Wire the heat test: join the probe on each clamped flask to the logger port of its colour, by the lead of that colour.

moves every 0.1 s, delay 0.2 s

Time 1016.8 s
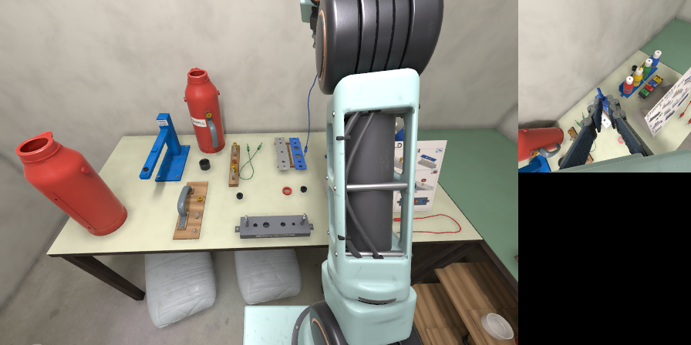C547 R544556431528580554589500454013e521518308 E500547

R490500500 B500490500
R492500499 B500491500
R492499499 B500492500
R493500500 B500493500
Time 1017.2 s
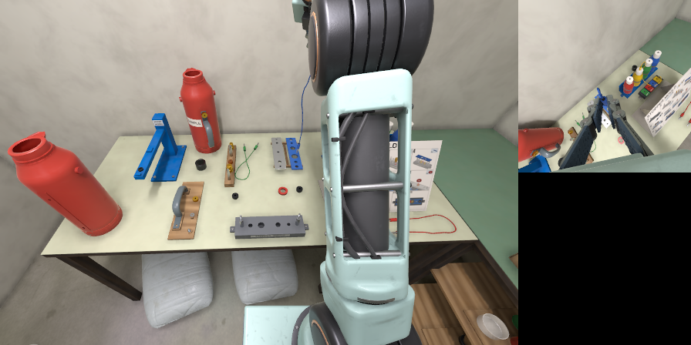C547 R540556431528580554589500454013e519518308 E500547

R494500500 B500495500
R496500500 B500496500
R496500500 B500496500
hold
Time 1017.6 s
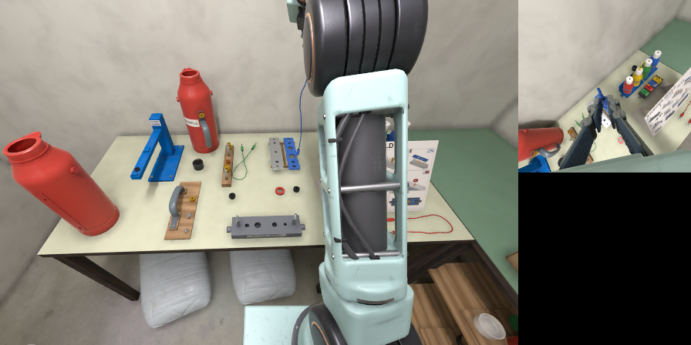C547 R537556431528580554589500454013e518518308 E500547

B500499500
R498500499
B501499500
R498499499 B501497500
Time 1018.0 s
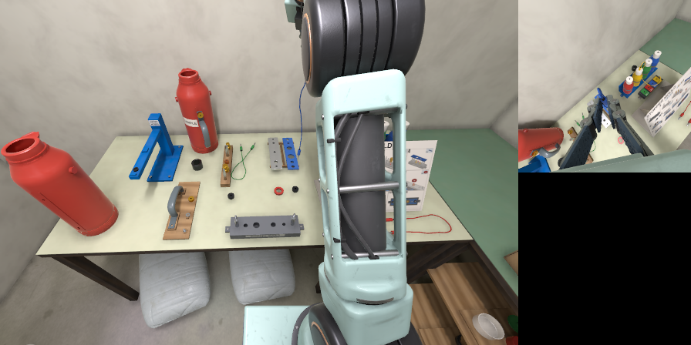C547 R536556431528580554589500454013e518518308 E500547

R497500499 B501496500
R495500498 B501495500
R493500498 B502494500
R492500498 B503493500
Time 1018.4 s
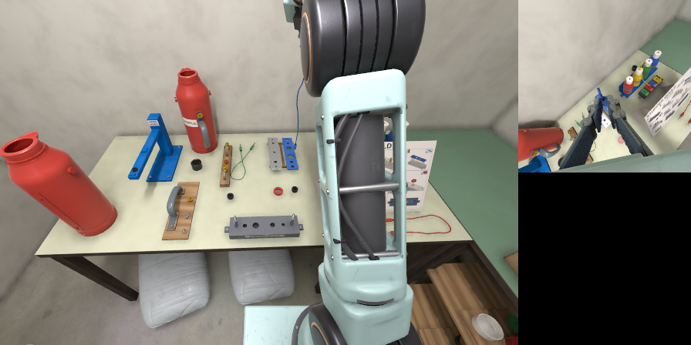C547 R535556431528580554589500454013e517518307 E500547

R493500498 B503492500
R491500497 B503491500
R489500496 B503489500
R488500496 B503488500
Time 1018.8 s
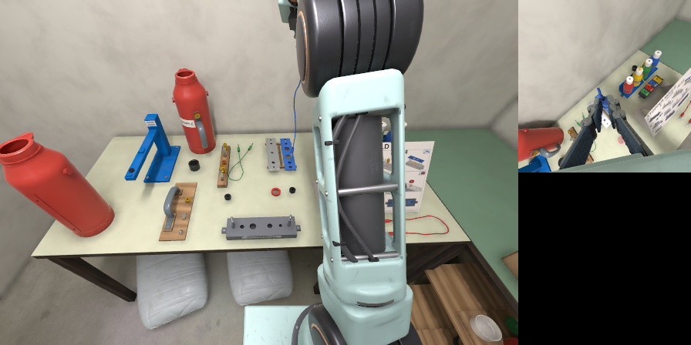C547 R532556430528580554589500454013e516518306 E500547

R488500496 B504488500
R487499496 B504487500
R486500496e491499496 B505486500
R486500495 B505486500
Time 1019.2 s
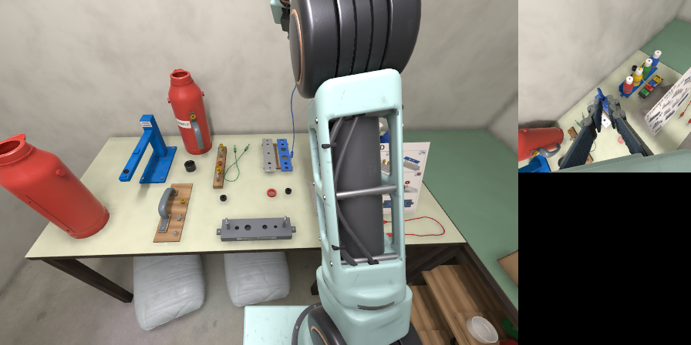C547 R527556428528579554589500454013e514517305 E500547

R485500495 B505485500
R485500495 B505485500
R485500495 B505484500
R484500495 B505484500
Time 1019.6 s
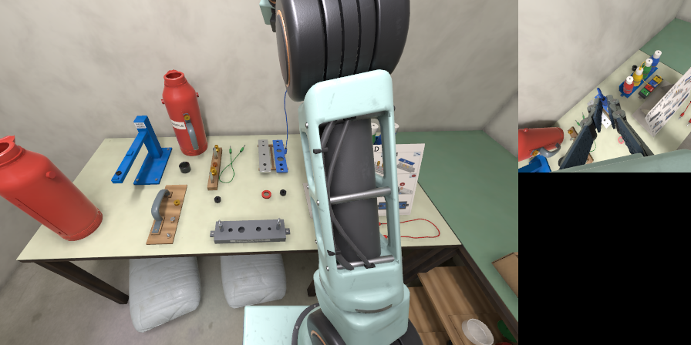C547 R520556426528579554589500454013e511516303 E500547

R484500495 B505484500
R485500495 B505484500
R484500495 B505484500
R484500495 B505485500
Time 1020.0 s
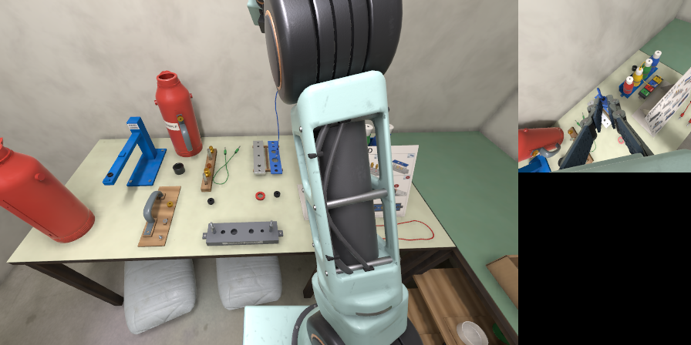C547 R513556424528579554589500454013e509516301 E500547

R485500495 B505485499
R484500495 B505485500
R487500495 B504486500
R487500495 B504486500
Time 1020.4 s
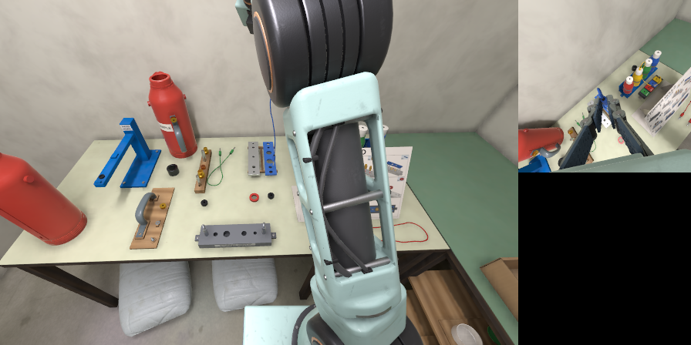C547 R507556422528579554589500454013e507516300 E500547

R487500496 B504487500
R488500497 B504488500
R488500497 B504489500
R489500496 B503490500
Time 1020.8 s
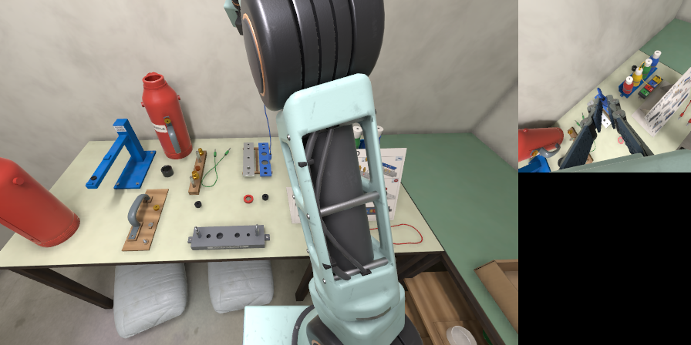C547 R501556420528579554589500454013e504516299 E500547

R491500497 B503491500
R492500497 B503492500
R493500498 B502493500
R495500498 B502494500
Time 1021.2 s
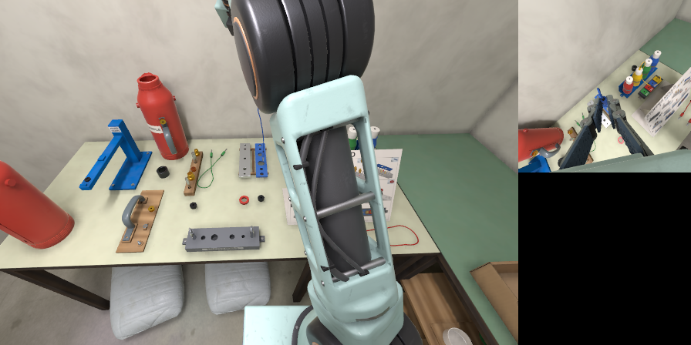C547 R496556418528579554589500454013e503516298 E500547

R496499498 B501496500
R497500499 B501497500
hold
hold
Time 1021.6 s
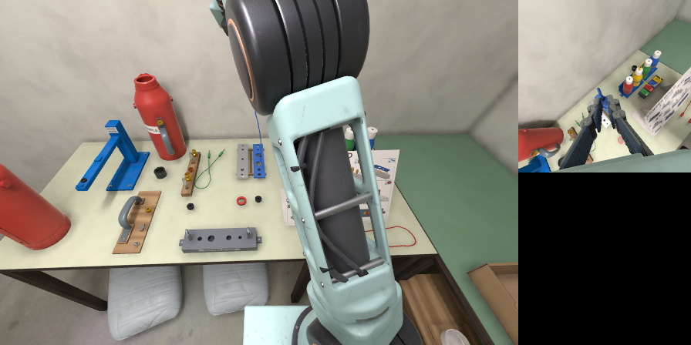C547 R494556417528580554589500454013e502517298 E500547

hold
hold
hold
hold
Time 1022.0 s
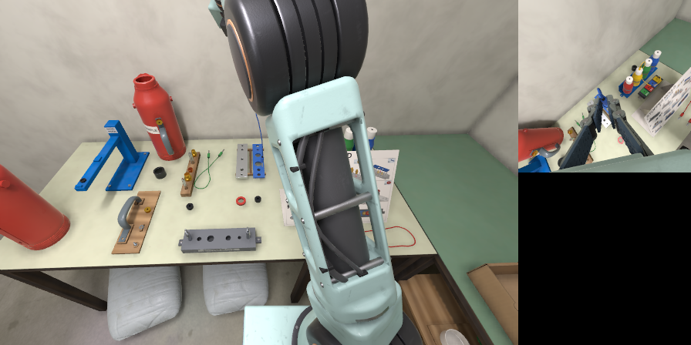C547 R493557417528580554589500454013e502517298 E500547

hold
hold
hold
hold
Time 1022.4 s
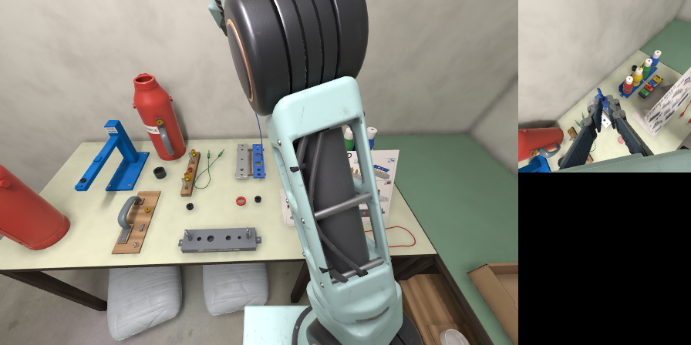C547 R493557417528580554589500454013e502517298 E500547

hold
hold
hold
hold
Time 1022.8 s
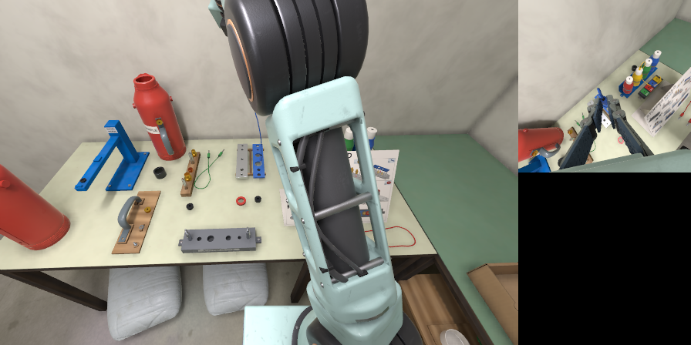C547 R493557417528580554589500454013e502517298 E500547

hold
R502500503
R504500507
R508501512
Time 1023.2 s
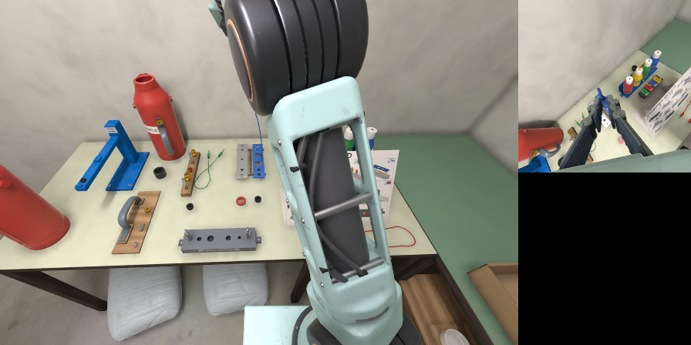C547 R493557417528580554589500454013e502517298 E500547

R512502516
R513504519
R514507521
R515512522
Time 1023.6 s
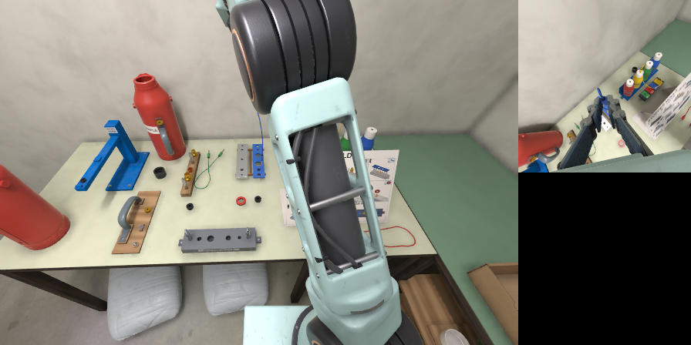C547 R497557423528580554589500454013e502519302 E500547

R516514524
R516515524
R516515523
R516516520
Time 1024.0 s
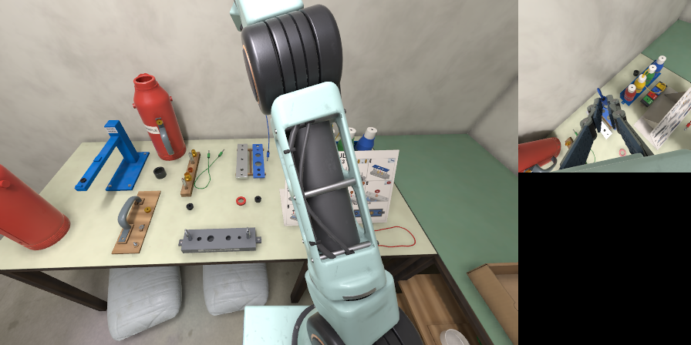C547 R503561432528580554589500454013e504525311 E500547

R515518516501501500500
R514521511501502500500
R514523504500503500500
R513527496500504500500
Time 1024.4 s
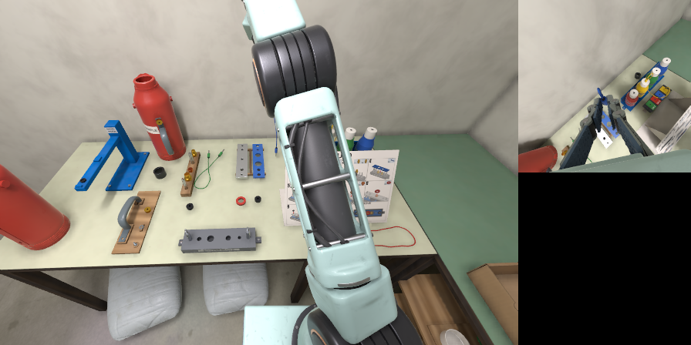C547 R511570441528580554588500453013e506530318 E500547

R512532490500505500500
R509535484500507500500
R510539479500509499500
R511540473500511499500
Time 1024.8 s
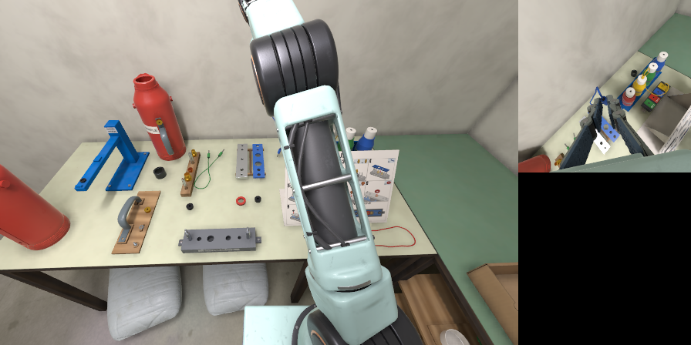C547 R516583439532580552585500447013e505529317 E500547

R513541470500512500500
R518541472500513500500
R523542476500515500500
R528541480500517500500
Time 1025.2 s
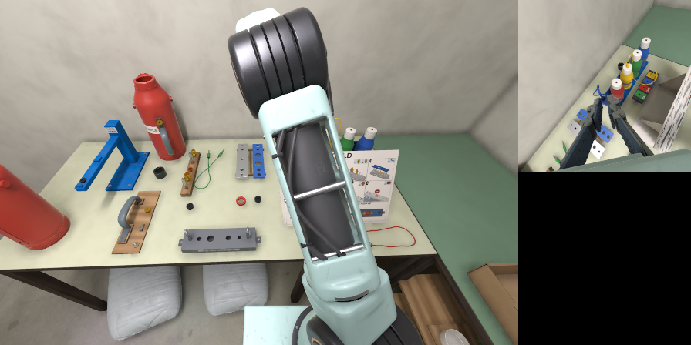C547 R521599429539579547577500436013e500525310 E500547

R532540483500518500500
R535537485499518499500
R536534487499518499500
R539534491500517500500
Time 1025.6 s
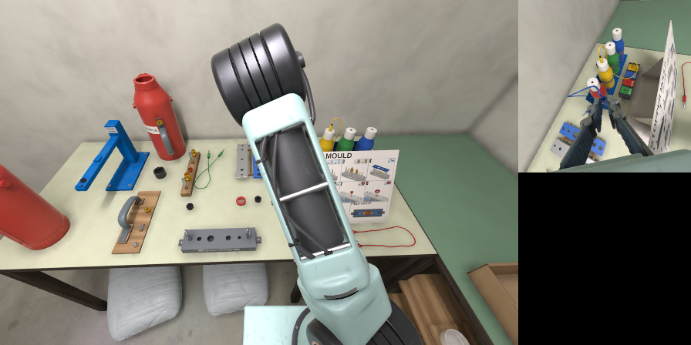C547 R534619419551579535556501417013e496530313 E500547

R541533496501515500500
R544532502500513500500
R546533505500512500500
R546533506500511500500
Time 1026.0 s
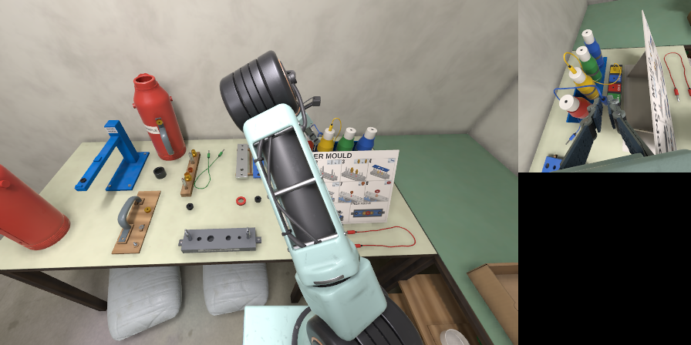C547 R552633416558578521534500406013e496539322 E500547

R543532506501510499500
R537531506501508499500
R534531505501506500500
R529529503500504500500
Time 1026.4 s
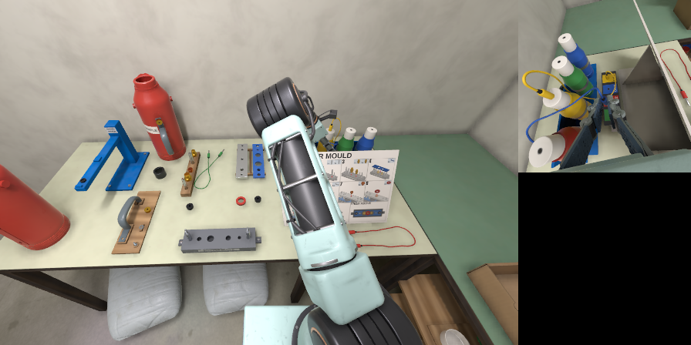C547 R571648418562578510517500401013e504553334 E500547

R526526502500503500500
R522520503501502500500
R520515502501502500500
R515508502
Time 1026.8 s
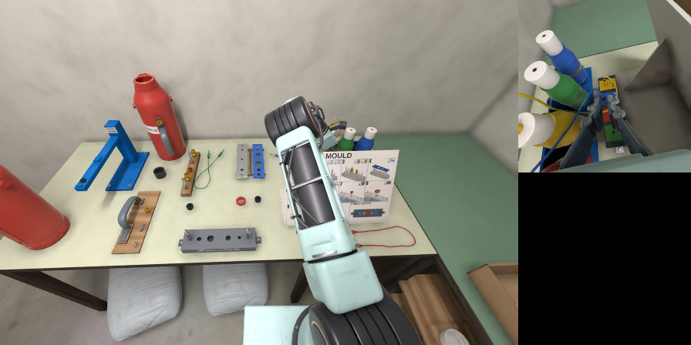C547 R582659420562578506511499401013e512565341 E500547

R510503502
R507501501
R504500500
hold
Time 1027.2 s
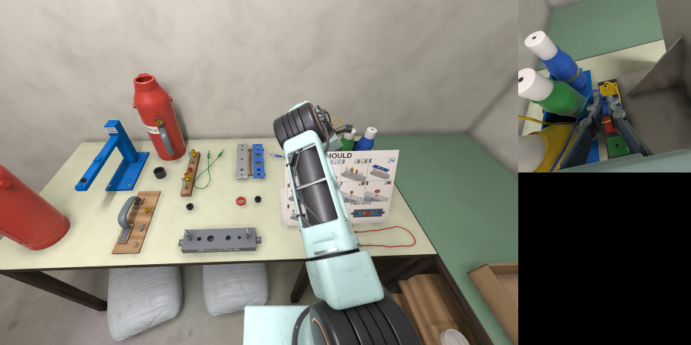C547 R590663421562578506509500400013e517570343 E500547

R500499500
hold
hold
R498496501
R496490501
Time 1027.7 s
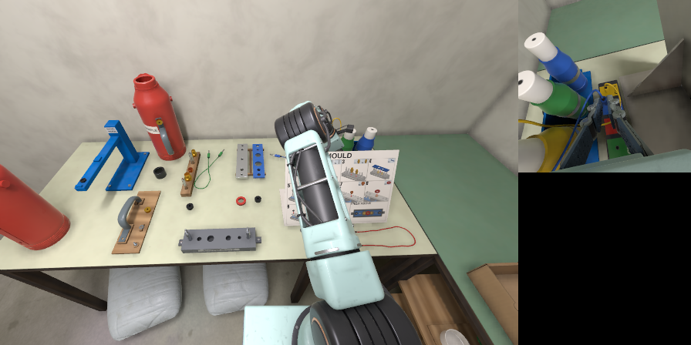C547 R591663421562578506509500400013e518570343 E500547

R491480502
R486472502500499500500
R479463504500498500500
R473457506500496499500
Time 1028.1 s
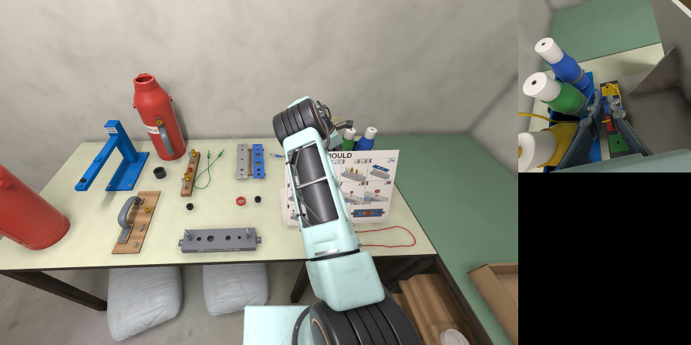C547 R589659421562578506509501400013e517567342 E500547

R468454509499494499500
R465453511499492500500
R466452514500490500500
R467452518500488500500
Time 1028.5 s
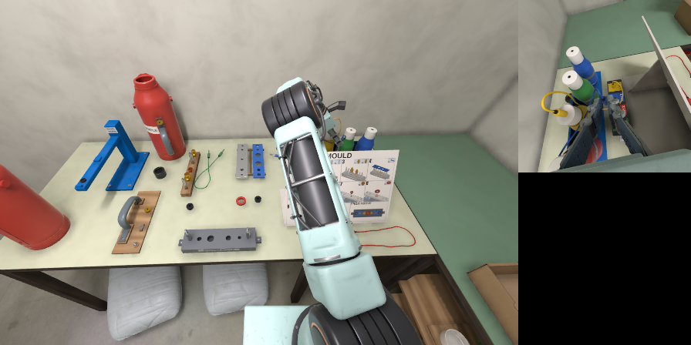C547 R577641424562578510516500401013e511556338 E500547

R468452521500486500500
R469452522500485500500
R466454518500486500500
R462457513500487500500
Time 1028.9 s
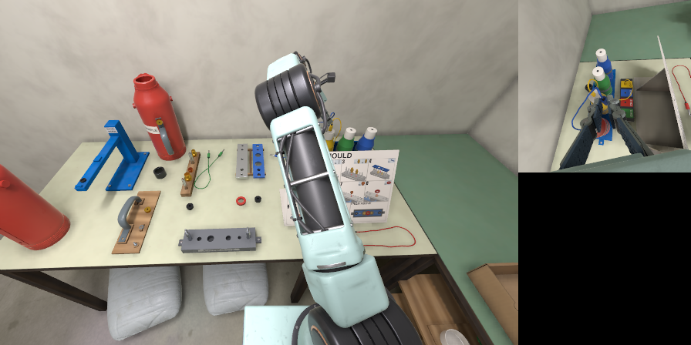C547 R561617433559578523536500407013e508547332 E500547

R457462506499489501500
R453464501499490501500
R451469493499492502500
R453474486498494502500
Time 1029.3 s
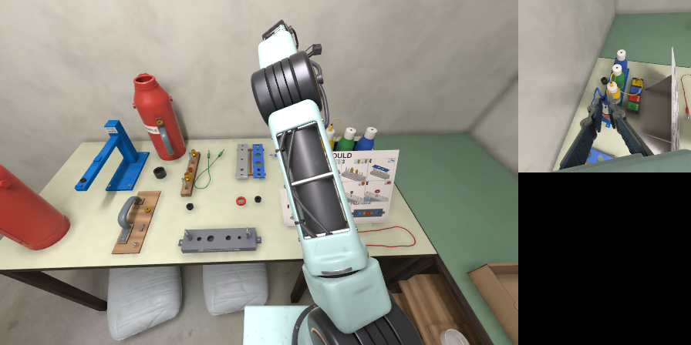C547 R543598437553579533553500415013e506541327 E500547

R458481478497495503500
R462487470496495505500
R468493462496497506500
R475498458495498506500
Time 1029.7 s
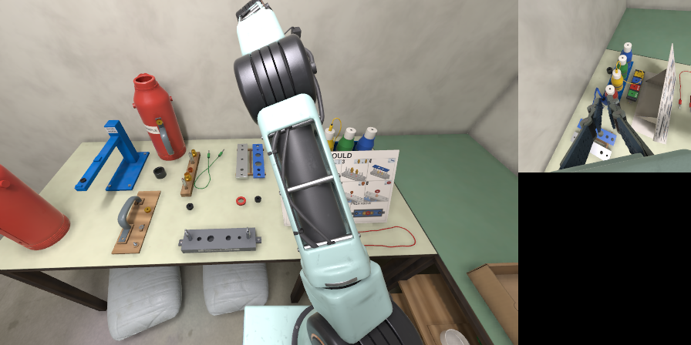C547 R523588429546581535561500421013e501534319 E500547

R482502459494499506500
R487503460494500506500
R492503462495500506500
R495503465495500505500
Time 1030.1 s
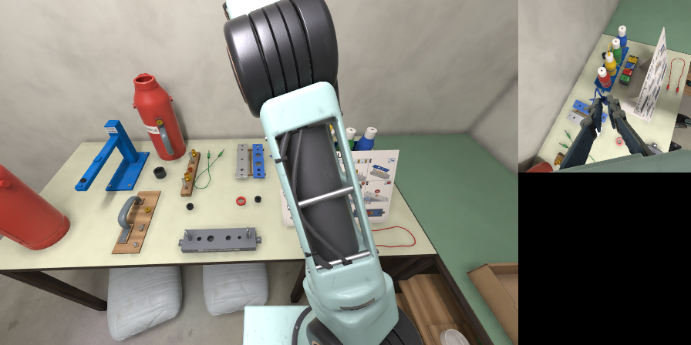C547 R513587412537587531564500423013e500522305 E500547

R497503469496501504500
R498503474496501504500
R498502482497500503500
R499501490498500502500
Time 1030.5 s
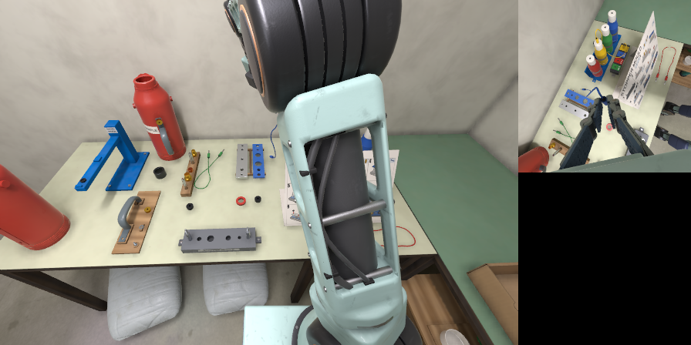C547 R511589397531591526564500423013e505514294 E500547

R499501495
hold
hold
hold
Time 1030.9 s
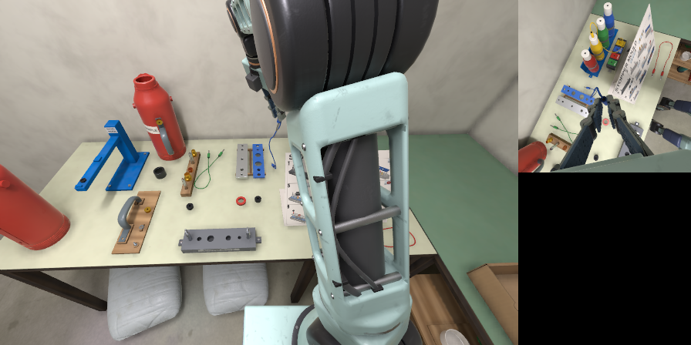C547 R510589393529593524564500423013e507512291 E500547

hold
hold
R499506498500501500500
R498513497499502500500
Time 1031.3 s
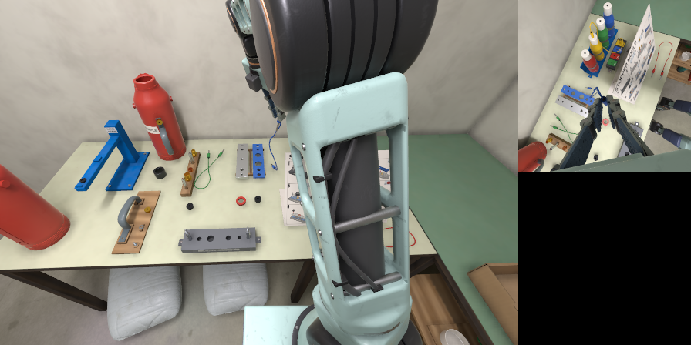C547 R510589393529593524564500423013e507512291 E500547

R497524497499503500500
R496534499500505500500
R497541504502506499500
R500545510503507496500
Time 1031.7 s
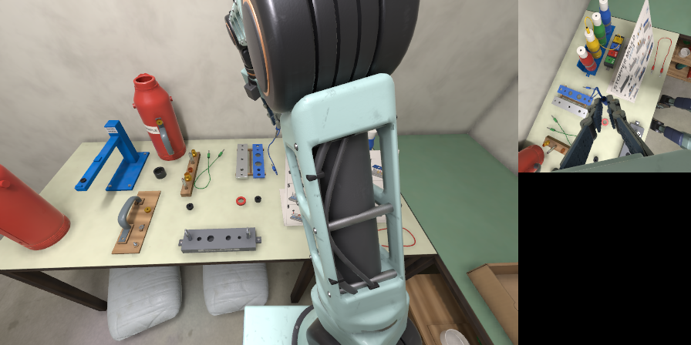C547 R510595392529593522561499421013e505513292 E500547

R507544520505507493500
R515538528506508492500
R526533532506509491500
R534529532505510491500
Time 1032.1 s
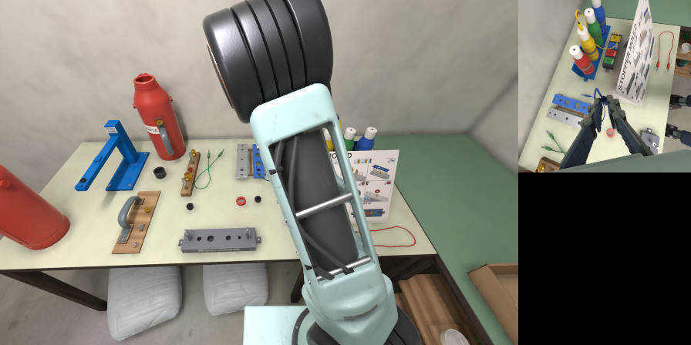C547 R511616398539589523552499414013e497520300 E500547

R542526528504511492500
R549525522504512494500
R554523516503513495500
R557523510502513496500
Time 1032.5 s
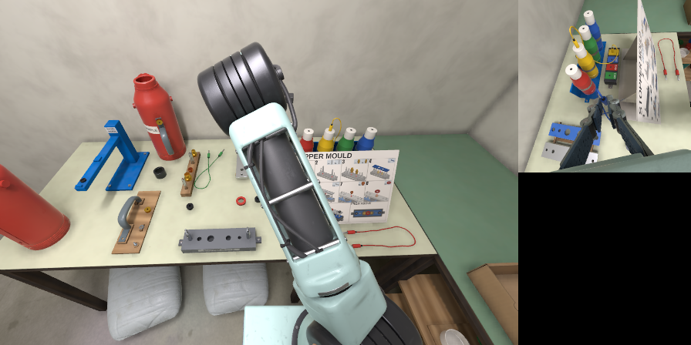C547 R527629411554582520536499407013e491535315 E500547

R556523508502511497500
R556524507501510497500
R555525506501508498500
R553526506501505499500
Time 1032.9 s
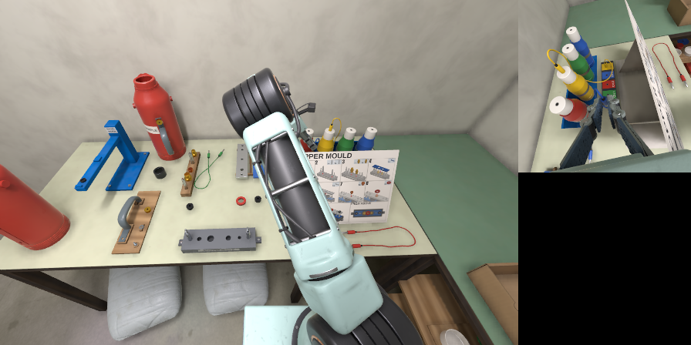C547 R551639416561578511518500402013e495547327 E500547

R551525505500503500500
R549525505500502500500
R544526505501502500500
R535524504501501500500
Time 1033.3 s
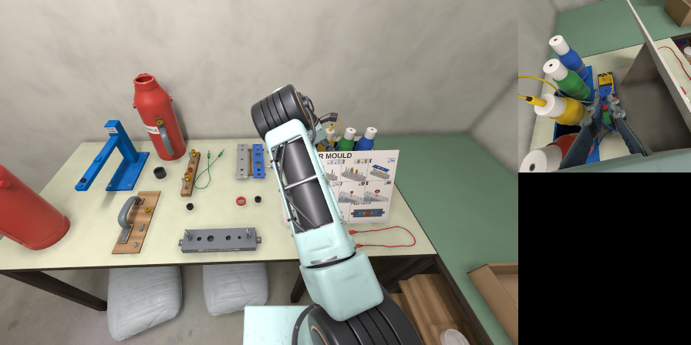C547 R574650418563578506510499401013e506557337 E500547

R526522502
R519518502
R511512501
R506507501
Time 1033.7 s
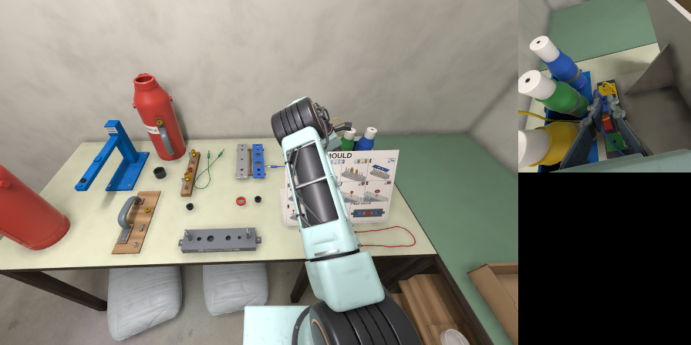C547 R588661419563578505509500400013e516566342 E500547

R502503501
R501501500
hold
hold
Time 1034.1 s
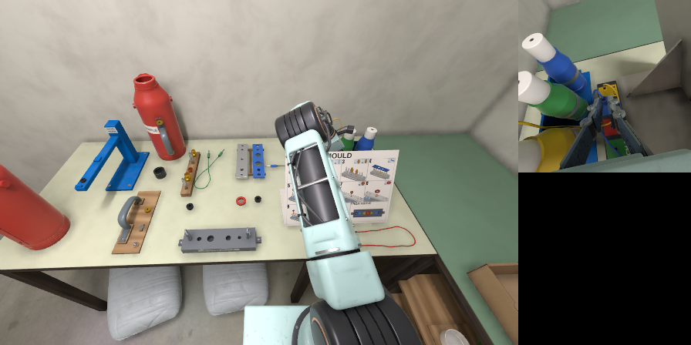C547 R591664420563578506509500400013e518569343 E500547

hold
R500505499502500501500
R500509499504500501500
R500510500504500500500
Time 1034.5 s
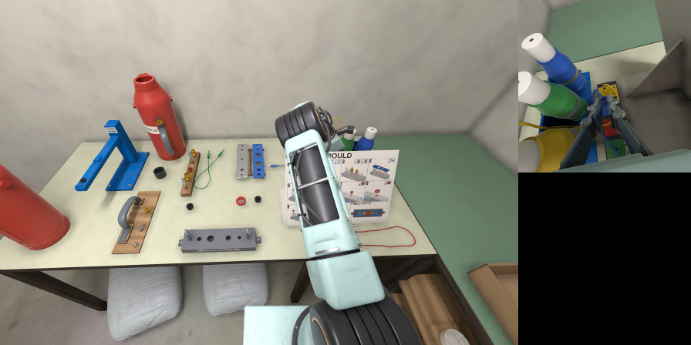C547 R591664420563578506509500400013e518569343 E500547

R499510501
R499509500
R500506500
R500504500
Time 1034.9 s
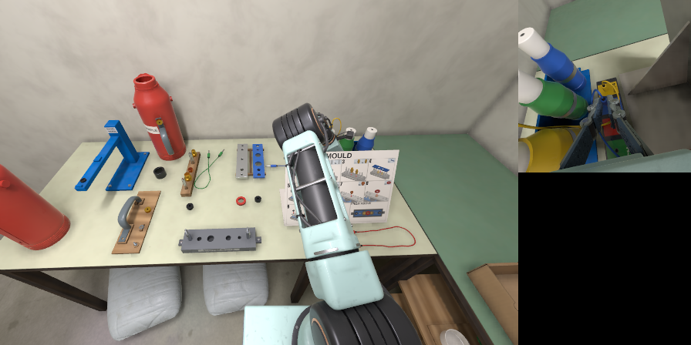C547 R591668420562578509509505400013e517570343 E500547

R500504500
R500506500
R500506500
R500504500
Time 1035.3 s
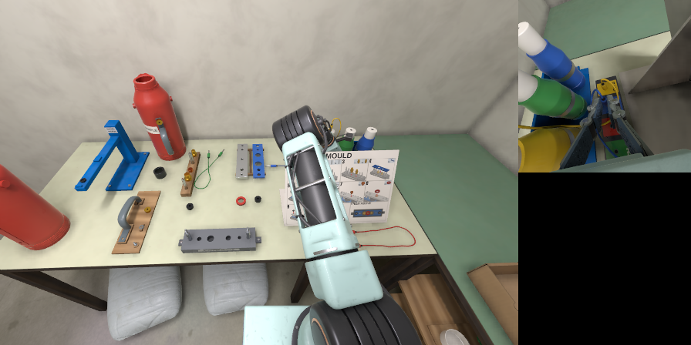C547 R591670420562578509509505401013e517572344 E500547

hold
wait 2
R500502500
R500505500
R500506500
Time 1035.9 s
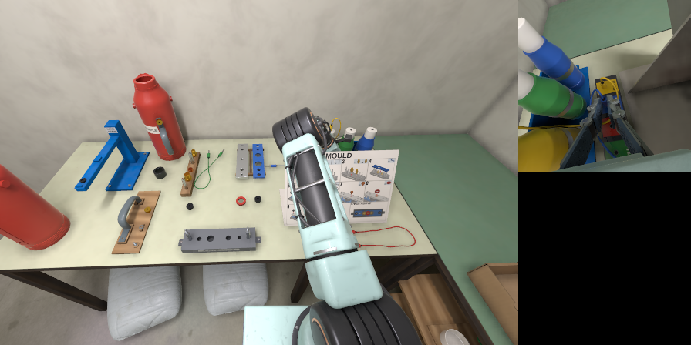C547 R591672420562578509509505401013e517573344 E500547

R500508500
R500509500
R500511500
R500510500
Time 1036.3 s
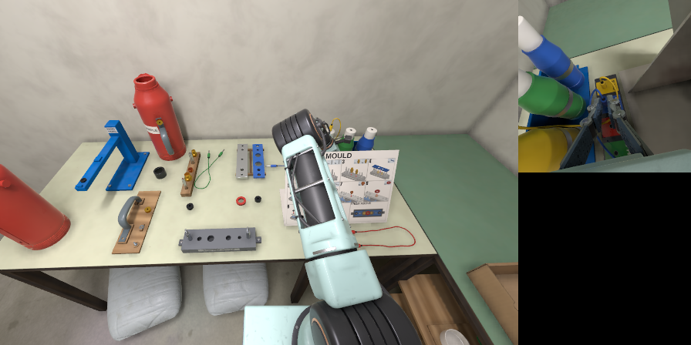C547 R591673420563577509509505401013e517574345 E500547

R500510500
R500512500
R500514500
R500516500
